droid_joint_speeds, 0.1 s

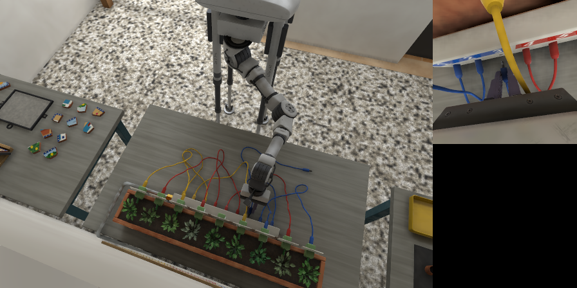R joints -61 75 68 76 116 82 -10, 884 268 28, 42 2 -91, 1 -100 -1, 13. Torso joints 602. Base. Camera 1179 252 1169, -42 -18 -89, -33 94 -3

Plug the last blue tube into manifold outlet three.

[0.15, 0.06, -0.01, -0.24, -0.01, -0.06, 0.07, 1.00, 0.000, 0.000, 0.000, 0.00]
